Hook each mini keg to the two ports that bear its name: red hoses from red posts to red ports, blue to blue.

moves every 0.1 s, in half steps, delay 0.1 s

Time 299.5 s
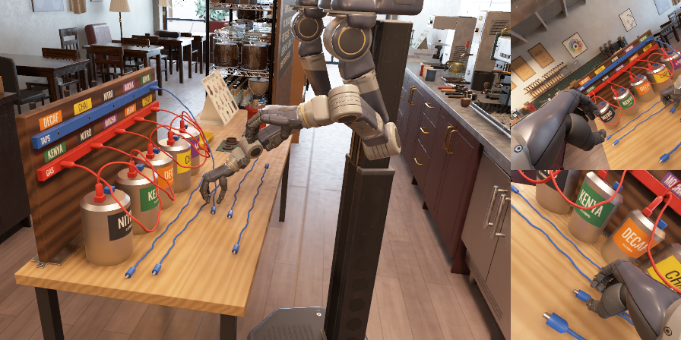C522 R469672601493599491400493498022t515529625i521565626m504565626r487565622l473568610e566592634 L507583507460588526583547469027t515474624i521433625m504432625r487432621l473430609e590588534

R500528500
R502518502
R502512502
R502508502
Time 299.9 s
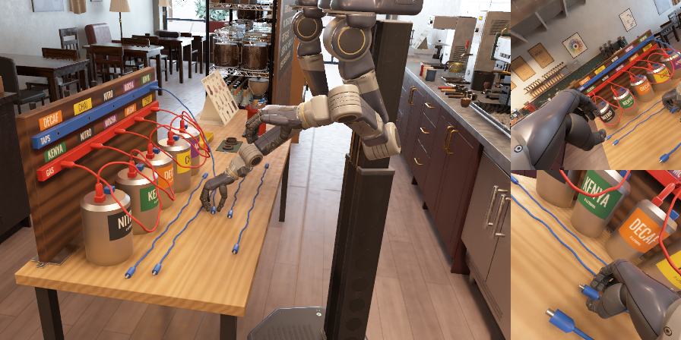C522 R469678601493599491400493498022t515528625i521565626m504565626r487565622l473568610e563593633 L507583507460588526583547469027t515474624i521433625m504432625r487432621l473430609e590588534

Rt501505500i500495500m500494500r500496500l500495500
Rt501505500i500494500m500494499r500495500
Rt501505500i500494500m500493499r500495500l500494500
Rt501506500i500494500m500494500r500495500l500494500
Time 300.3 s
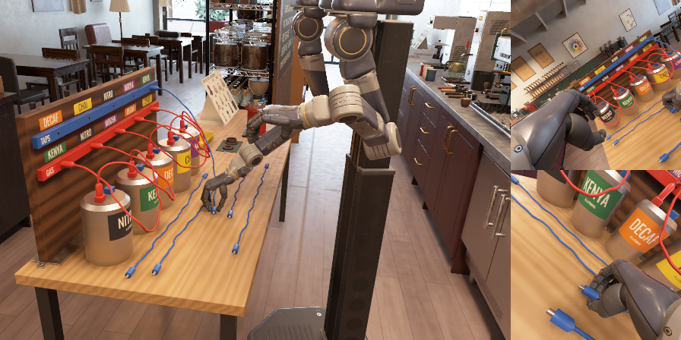C522 R470678601493599491400493497016t514529625i521560626m504560626r487561622l473563610e563593633 L508583507460588526583547469027t515474624i521433625m504432625r487432621l473430609e590588534

R500510502500502500500t501503500i500498500m500499500r500494500l500493500
Rt502514496i499494497m500498498r500494500
Rt504526491i499489495m500496497
Rt505533486i499485493m501493496
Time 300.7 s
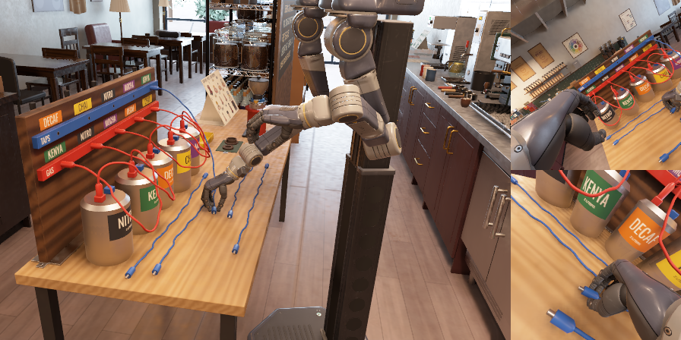C522 R470678601493599491400493498013t514530625i521558625m504559625r487555622l473556610e563593633 L508583508460588526583547469027t515474624i521433625m504432625r487432621l473430609e590588534

Rt505532487i499483494m501491497r500497500l500498500
hold
hold
R500508504i499482493m500491496
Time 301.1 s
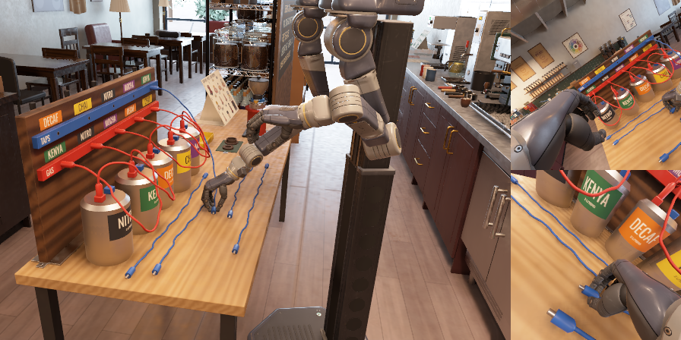C522 R469678600493599491400493498012t514532624i521559626m504558626r487553622l473554610e563593633 L508583507460588526583547469027t515474624i521433625m504432625r487432621l473430609e590588534

hold
R500506504
R500492504
R501472506
R499448514t504532487i498481493m501490496r500497499l500499500
R502436522502498502500
